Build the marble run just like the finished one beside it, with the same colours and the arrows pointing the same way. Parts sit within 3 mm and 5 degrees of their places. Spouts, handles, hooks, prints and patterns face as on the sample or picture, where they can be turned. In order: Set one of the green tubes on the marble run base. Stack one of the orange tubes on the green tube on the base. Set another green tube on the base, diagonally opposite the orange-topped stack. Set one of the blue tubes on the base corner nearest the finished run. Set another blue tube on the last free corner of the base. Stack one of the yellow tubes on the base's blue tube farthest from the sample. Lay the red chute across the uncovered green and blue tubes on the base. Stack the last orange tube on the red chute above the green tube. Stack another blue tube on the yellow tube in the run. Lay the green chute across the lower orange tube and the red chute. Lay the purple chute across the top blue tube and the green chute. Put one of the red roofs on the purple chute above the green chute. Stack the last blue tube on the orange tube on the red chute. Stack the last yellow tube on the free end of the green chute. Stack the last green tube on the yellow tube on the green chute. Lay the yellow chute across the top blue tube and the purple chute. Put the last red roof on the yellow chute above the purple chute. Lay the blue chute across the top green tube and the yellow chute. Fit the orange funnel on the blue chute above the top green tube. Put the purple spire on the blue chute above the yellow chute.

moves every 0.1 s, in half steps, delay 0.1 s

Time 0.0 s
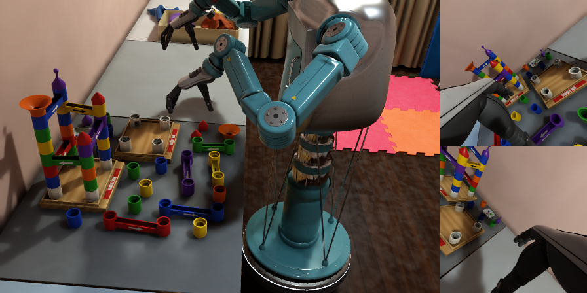C534 R474663648500600500400500493096t515488623i521606624m504606625e536649703 L489669547500600500600500507096t515512623i521394624m504394625e545645487

hold
B501503506
B503511521
B504521538
B506528552
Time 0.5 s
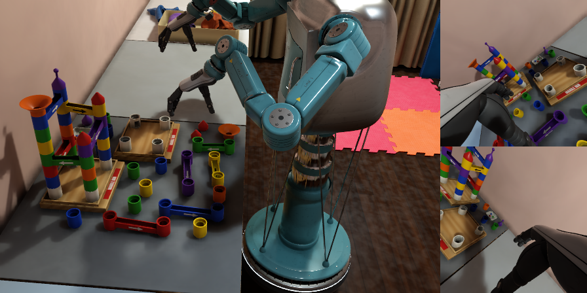C534 R471663641500600500401500489096t515488623i521606624m504606625e533649699 L491669540500600500599500511096t515512623i521394624m504394625e548645483

B506531557
B506529554
B505523542
B503513525
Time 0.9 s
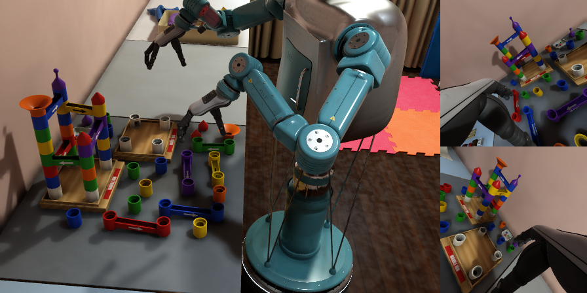C534 R465663604500600500404500472096t515488623i521606624m504606625e516649673 L501669509500600500596500528096t515512623i521394624m504394625e566645463

B502506512
B503507516
B507515532
B511524549
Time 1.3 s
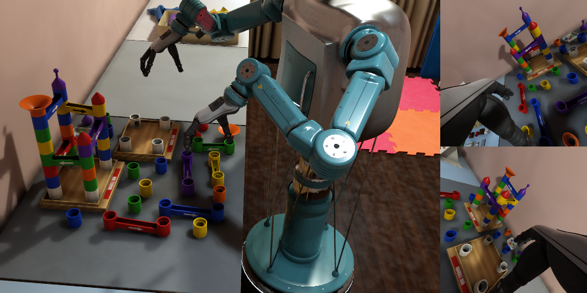C534 R463663593500600500406500467096t515488623i521606624m504606625e510649663 L505669500500600500594500533096t515512623i521394624m504394625e573645456

B513528557
B513528556
B511523547
B507516532
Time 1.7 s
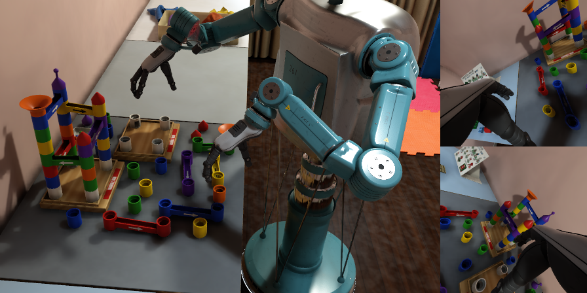C534 R462663556500600500413500452096t515488623i521606624m504606625e497649635 L518669471500600500587500548096t515512623i521394624m504394625e592645441

B503507514
hold
hold
hold
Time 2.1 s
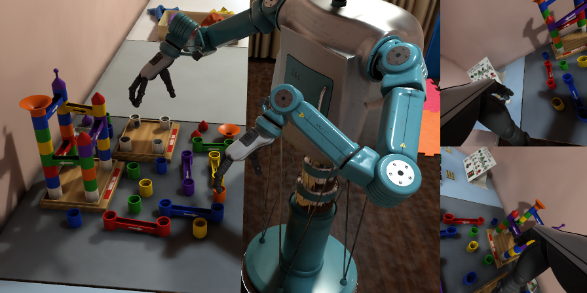C534 R462663548500600500415500448096t515488623i521606624m504606625e493649624 L522669465500600500585500552096t515512623i521394624m504394625e600645436

hold
hold
hold
R500502500 L500502500
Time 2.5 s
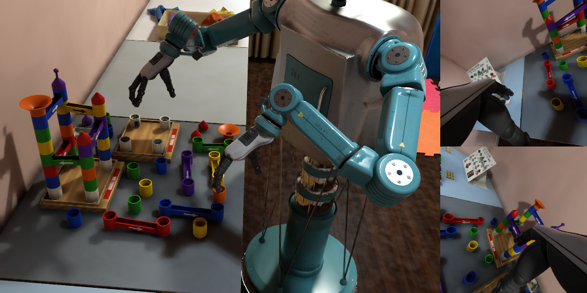C534 R462663548500600500414500448096t515488623i521606624m504606625e493649625 L522669465500600500585500552096t515512623i521394624m504394625e600645437

R500512500e501516496 L500512500e497526508
R498528499e502540491 L500528500e494558515
R498546499e500556490 L499546502501500498500e493580520
R498554499501500498500e502562491 L498554499e494584518
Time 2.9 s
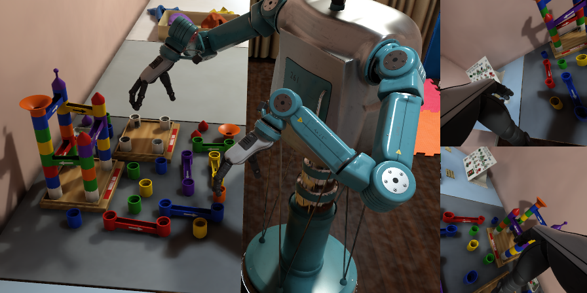C534 R462667548500600500414500448096t515488623i521606624m504606625e494653624 L522674465500600500586500552096t515512623i521394624m504394625e599651438

R500550500e500560493 L498552499e494578515
R500546500e499556494 L500546500e494572515
R500538500e496552495 L500538500e492568514
R502528501499500502500e492548491 L502528501e485564514
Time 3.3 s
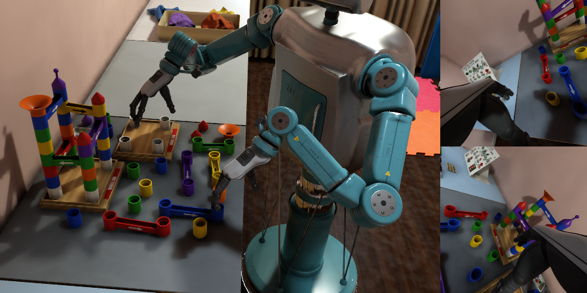C534 R462678548501600500414501448096t515488623i521606624m504606625e494665622 L522684465501600501585499552096t515512623i521394624m504394625e598667442

Re493534490 L502512501499500502500e484550515
L500500500e490524510
Le498504506
R502500501
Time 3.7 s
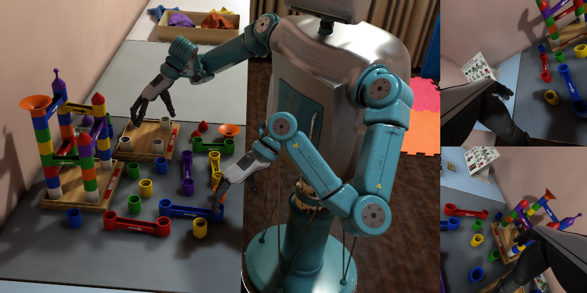C534 R462680548500600500414500448096t515488623i521606624m504606625e493672621 L522686465500600500586500552096t515512623i521394624m504394625e595677444

R500502500
hold
R499506492t500505501i500495501m500495500
R496514472t500510501i500490501m500489500
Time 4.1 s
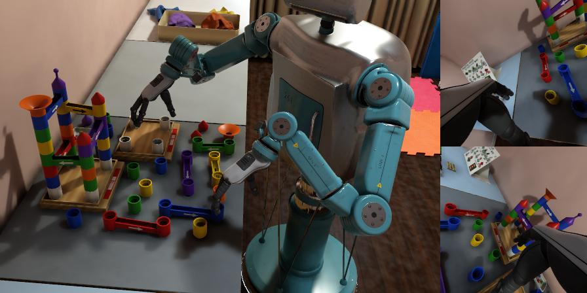C534 R462680548500600500414500448096t515488623i521605624m504606625e493672621 L522686465500600500586500552096t515512623i521394624m504394625e595677444

R493526450500502500500t500511501i500488501m500488500
R489536432t500513500i500488500m500488500
R488544419500504500500t500512500i500489500m500488500
R487550410500504500500t500502500i500499500m500499500
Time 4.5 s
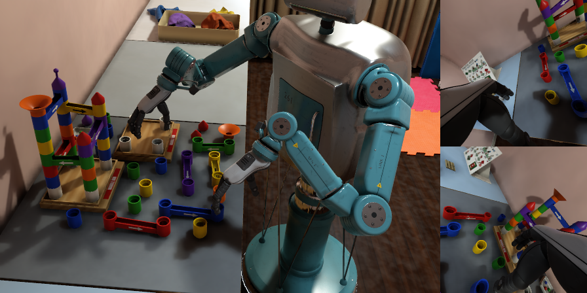C534 R460686536500600500414500449073t515502624i521590626m504592625e492674613 L522687465500600500585500552096t515512623i521394624m504394625e595677444

R484552408500504500500t500513500i500492500m500495500
R480552410499504502500t500505500i500496500m500496500
R477552410499506502500t500504500i500496500m500495500
R474552408499506502500t500503500i500498500
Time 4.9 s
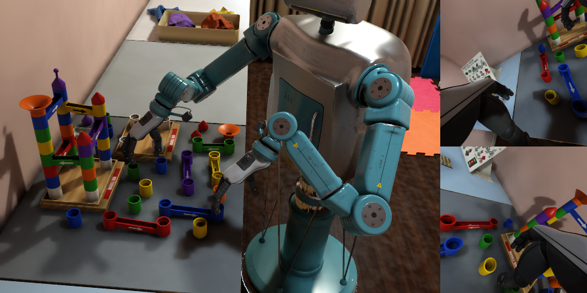C534 R457697517501600501412501452057t515512625i521583626m504585625e493677597 L522687465500600500585500552096t515512623i521394624m504394625e595677444

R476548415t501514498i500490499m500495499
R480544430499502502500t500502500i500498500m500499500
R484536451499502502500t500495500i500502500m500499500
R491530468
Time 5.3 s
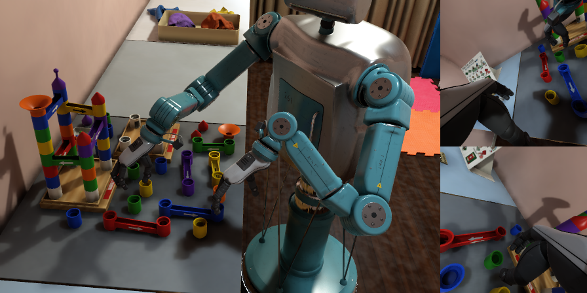C534 R452707501500600501411501454047t516518624i521578625m504582625e496675581 L522687465500600500585500552096t515512623i521394624m504394625e595677444

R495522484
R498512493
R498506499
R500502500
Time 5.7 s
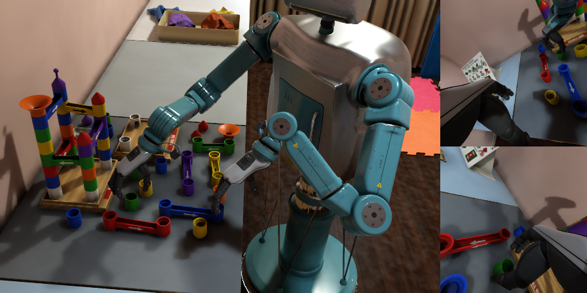C534 R451711498500600501411500455056t515511624i521582626m504583625e497675577 L522687465500600500586500552096t515512623i521394624m504394625e595677444

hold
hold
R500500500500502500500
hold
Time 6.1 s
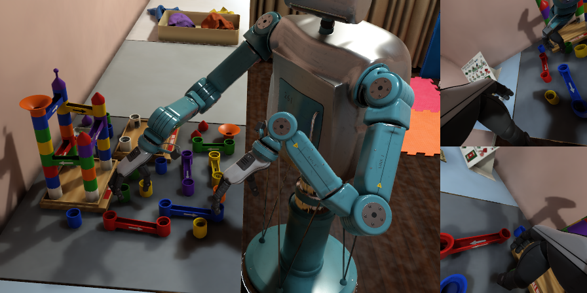C534 R451711498500600500411500455056t515511624i521582626m504583625e497675577 L522687465500600500586500552096t515512623i521394624m504394625e596677444

hold
R495494506500492500500
R492488511500486500500
R488486516500478500500
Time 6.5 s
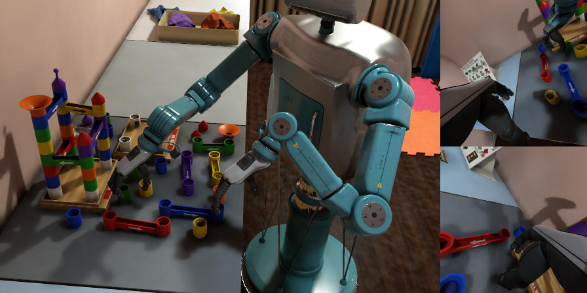C534 R451710499500600501412500452056t515511624i521582626m504583625e497675578 L522687465500600500586500552096t515512623i521394624m504394625e596677444

R485488516500472500500
R485490516498468499500
R485492516498468499500
R485494516500466500500
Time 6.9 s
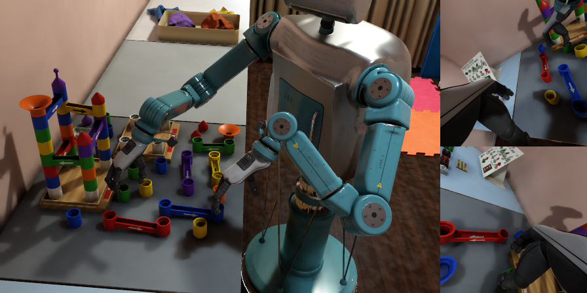C534 R448708502500600500424500435056t515511624i521582626m504583625e494674583 L522687465500600500586500552096t515512623i521394624m504394625e596677444

R485494516500466500500
R486496519500466500500
R484498521500466500500
R483502520500466500500
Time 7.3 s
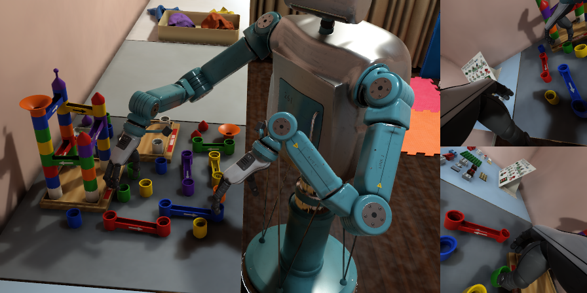C534 R445707506500600500442500418056t515511624i521582625m504583625e491671589 L522687465500600500586500552096t515512623i521394624m504394625e596677444

R483506520498468499500
R487512518500472500500
R490514513500476500500
R495514506500484500500
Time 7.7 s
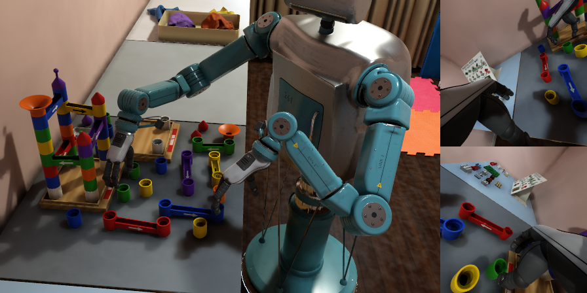C534 R442708509500600500462500408056t515511624i521582626m504583625e488669592 L522687465500600500586500552096t515512623i521394624m504394625e596677444

R498512503500490500500
R499508502500494500500
R500504500
hold
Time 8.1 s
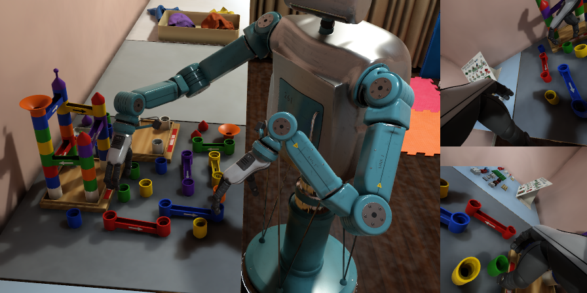C534 R441711510500600500468500405056t515511624i521582626m504583625e488669591 L522687465500600500586500552096t515512623i521394624m504394625e596677444

hold
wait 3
R501518498t500506500i500495500m500495500
R501534498
R501544498501500498500i500495500m500495500
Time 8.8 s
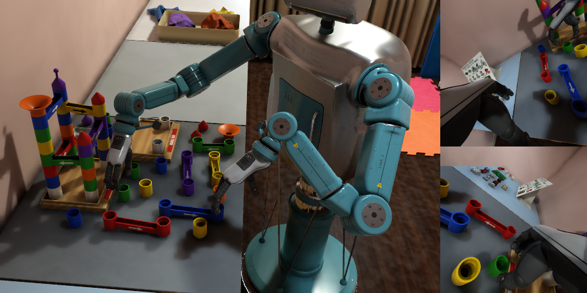C534 R441712510500600500468500405055t515512624i521581626m504582625e489669591 L522687465500600500586500552096t515512623i521394624m504394625e596677444

R500544497t500504500i500495500m500495500
R501536498t500504500i500495500m500495500
R500524500t500504500i500494500m500495500
R500514500t500504500i500494500m500495500
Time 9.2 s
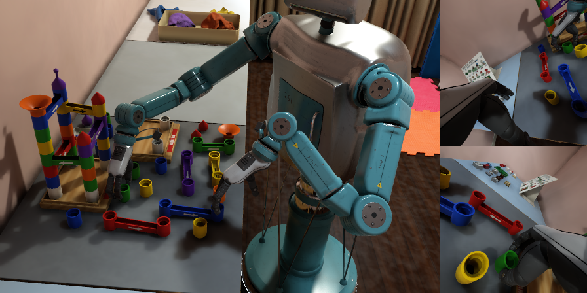C534 R441720510501600500468501405043t515517624i521575626m504576625e490671589 L522687465500600500585500552096t515512623i521394624m504394625e596677444

Rt500504500i500494500m500495500
R500502500t500504500i500494500m500495500
Rt500499500i500499500m500495500
Rm500498500
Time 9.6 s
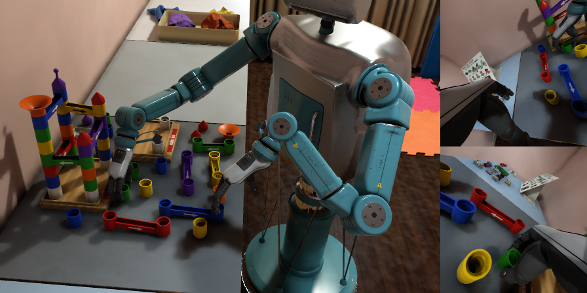C534 R441722510501600500468500405033t515521625i521569626m504569625e491672589 L522687465500600500586500552096t515512623i521394624m504394625e596677444

Rt500507499i500495499
Rt501515498i500491498m500498499
R500490500t501512498i500492498m500499499
R500468500t501512498i499492498m500497499e487488510
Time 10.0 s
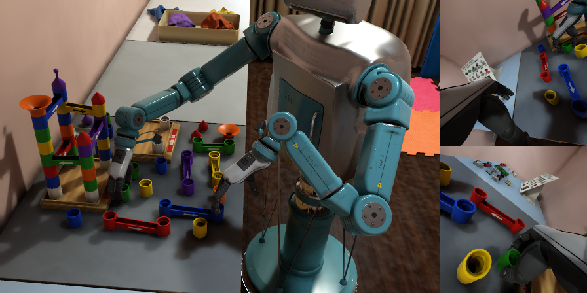C534 R441722510501600500468501405031t515521625i521568626m504568625e491672589 L522687465500600500586500552096t515512623i521394624m504394625e596677444

R503444510
R510428527t501512498i499491498
R518432553m500497499
R524448578t501514497i500490498m500496499
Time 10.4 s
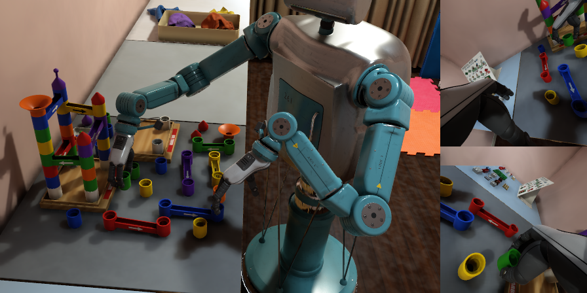C534 R443710513500600500468500405031t515522625i521568626m504568625e488670594 L522687465500600500586500552096t515512623i521394624m504394625e595678444

R529464594t501516496i500489497m500496498
R532476601
R532486604
R530494607i499489497
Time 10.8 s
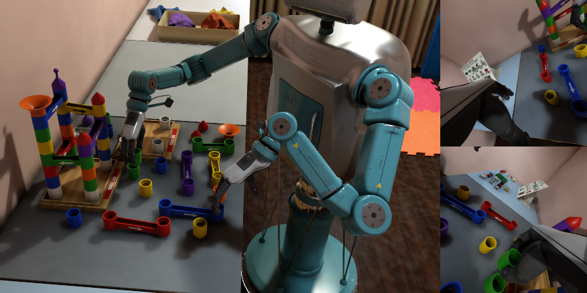C534 R449703533500600500468500405030t515522624i521568626m504568625e489670614 L522687465500600500586500552096t515512623i521394624m504394625e595678444

R530496607
R531494606
R529494594
R526498579
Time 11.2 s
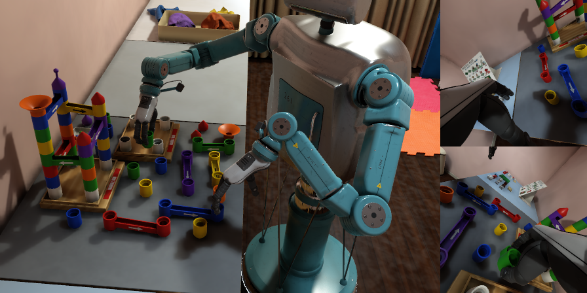C534 R455702555500600500468500405030t515522624i521568626m504568625e496666637 L522687465500600500586500552096t515512623i521394624m504394625e595678444

R518504559
R511508538
R506510522
R503508510
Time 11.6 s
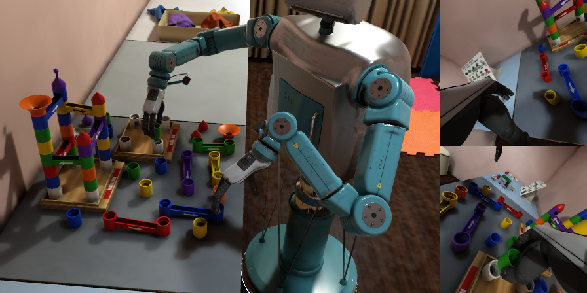C534 R459702566500600500468500405030t515522624i521568626m504568625e502658650 L522687465500600500586500552096t515512623i521394624m504394625e595678444

R500506503
R500502500
hold
hold
hold
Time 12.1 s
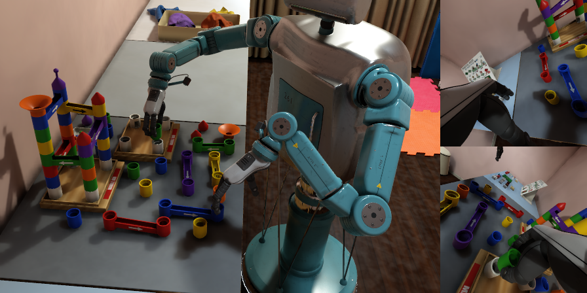C534 R459703567501600500468501405030t515522624i521568626m504568625e502657651 L522687465500600500586500552096t515512623i521394624m504394625e595678444

hold
R503504500498498496500
R504508498498498493500
R503514500498500493500
R502516501
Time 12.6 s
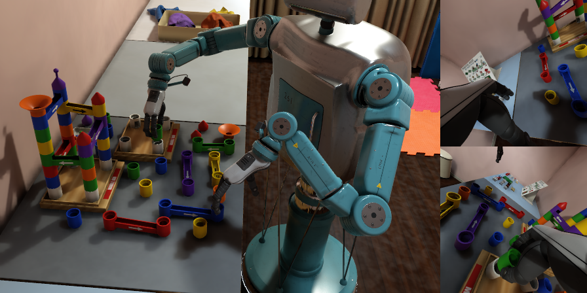C534 R460705567504600499469500405030t515522624i521568626m504568625e502658651 L522687465500600500586500552096t515512623i521394624m504394625e595678444

R502518501
R500518500
hold
hold
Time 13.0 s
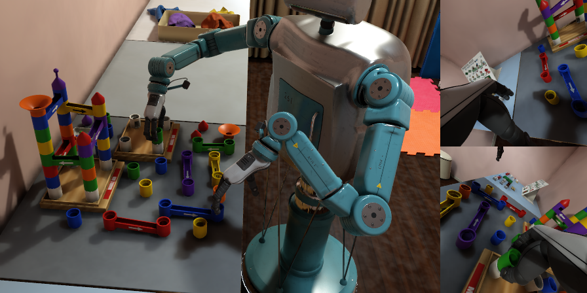C534 R460708567505600499469500405031t515522624i521567626m504567625e503659651 L522687465500600500586500552096t515512623i521394624m504394625e595678444

hold
R500510500t503525493i499483494m501494498
R500514500t504533489i499478492m501491497
R502520501t504534488
R500522503t504534488i499477492m500490497
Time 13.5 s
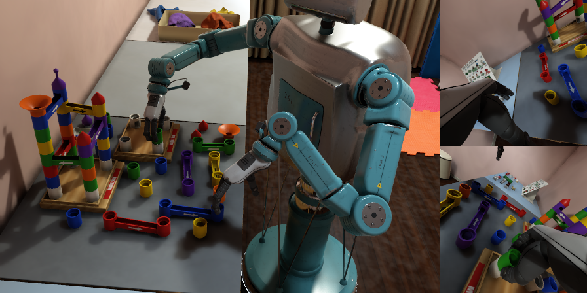C534 R460709567504600499469500405030t515522624i521567625m504567624e503660651 L522687465500600500586500552096t515512623i521394624m504394625e595678444

R500524503
R500528503
hold
hold
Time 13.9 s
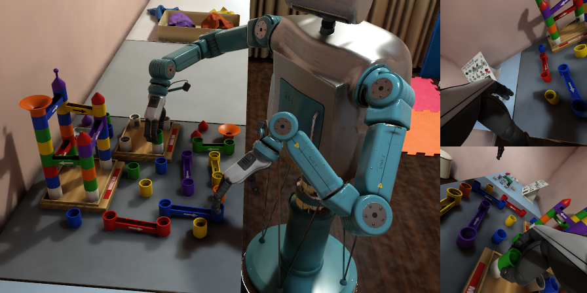C534 R460709567504600498469499405029t515522624i521567625m504566624e503660651 L523686465500600500586500552096t515512623i521394624m504394625e595677444

R500514503t502526493i500483495m500493498
R500502500t501509499i500494499m500497500
R500502500t500499500i500501500m500501500
Rt500499500
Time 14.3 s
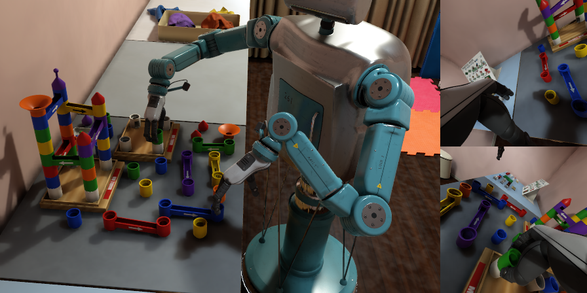C534 R460709567504600499469500405031t515521624i521567625m504567625e503660651 L522687465500600500585500552096t515512623i521394624m504394625e595678444

Rt500499500i499502500m500502500
Rt500498500i499502500m500502500
Rt500495500i500507500m500506500
Rt500491499i500514499m500513500
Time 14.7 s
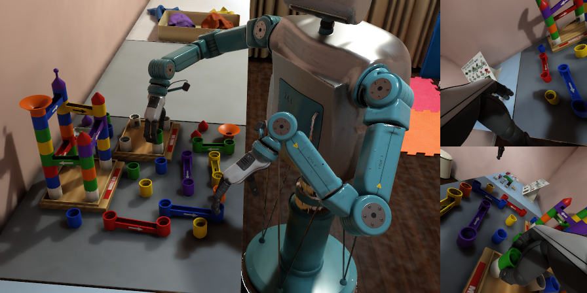C534 R460710567505600499469500405036t515519624i520570626m504569625e503660651 L522687465500600500586500552096t515512623i521394624m504394625e595678444

Rt500492500i501512500m500512501
R500498500t500495500
R500484500
R500464500
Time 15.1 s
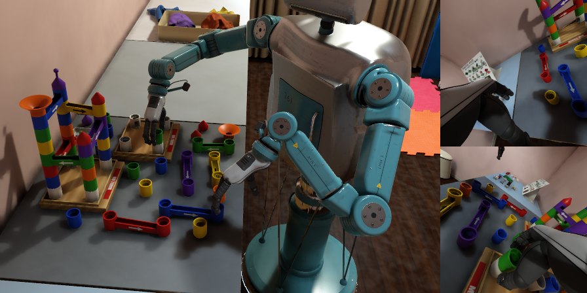C534 R460709567505600499469500405057t515510624i521583625m504582626e503660651 L522687465500600500586500552096t515512623i521394624m504394625e595678444

R508448489m501501500
R522440474
R539452454500504500500
R554472438500508500500
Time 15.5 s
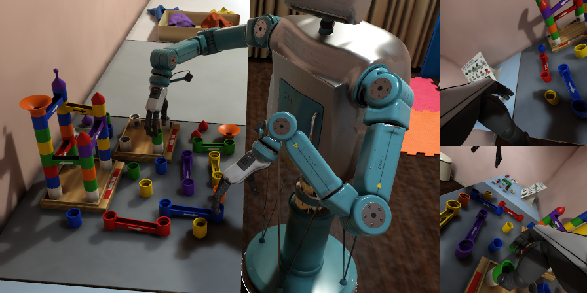C534 R463698564504600499468500405057t515510624i521583626m504583626e501657650 L522687465500600500586500552096t515512623i521394624m504394625e595678444

R564488425502514501500
R566498422502520501500
R568504423500524503500
R566508425499526502500
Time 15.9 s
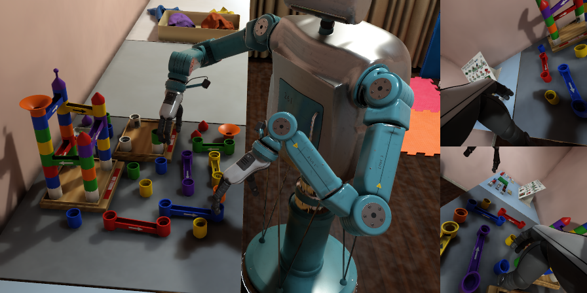C534 R477696548503600499458501409057t515510624i521583626m505583626e498665641 L522687465500600500585500552096t515512623i521394624m504394625e595678444

R566512425499528502500
R566518425502528501500
R568522429502528501500
R570526433500528503500
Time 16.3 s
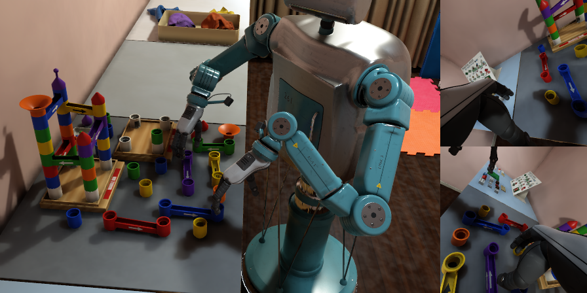C534 R491699532502600499440501420057t515510624i521583626m505583626e498678622 L522687465500600500585500552096t515512623i521394624m504394625e595678444

R571528436500524503500
R572528437502522501500
R565528444502516501500
R554526455500510503500
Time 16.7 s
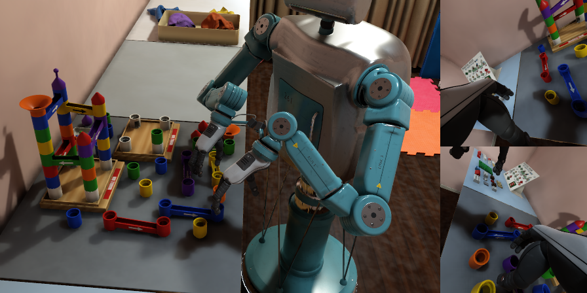C534 R506705519501600500427500431057t515510624i521583626m505583626e506689601 L522687465500600500585500552096t515512623i521394624m504394625e595678444

R536524469
R520522483
R510516493
R505508496
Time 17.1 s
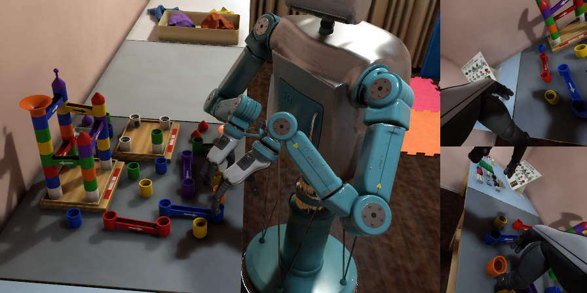C534 R512710513499600500425500434057t515510624i521583626m505583626e512692593 L522687465500600500586500552096t515512623i521394624m504394625e595678444

R501502498
hold
hold
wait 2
R500518500t500505500i500496500m500496500
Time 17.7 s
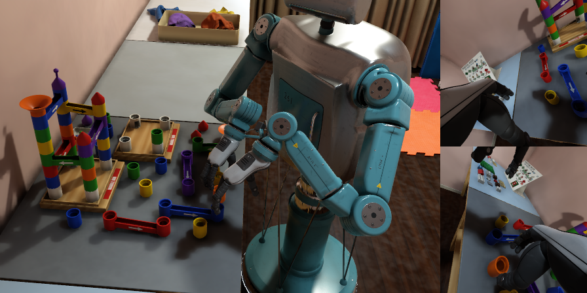C534 R513710513500600500425500433057t515510624i521583626m505583626e512692593 L522687465500600500586500552096t515512623i521394624m504394625e595678444

R500536500500500497500t500506500i500495500m500495500
R499546502i500495500m500495500e504504521
R499544502t500504500i500495500m500494500e504502518
R500536500t500504500i500495500m500494500e505502514
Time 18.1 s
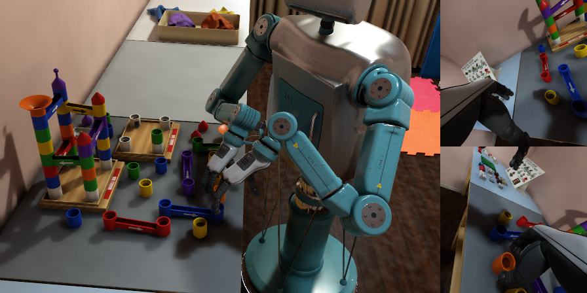C534 R513718513501600500425501434047t515515624i521578626m505578626e513693596 L522687465500600500586500552096t515512623i521394624m504394625e595678444

R502526501t500504500i500495500m500494500
R500514500t500504500i500494500m500494500
R500506500t500504500i500494500m500494500
Rt500504500i500494500m500494500
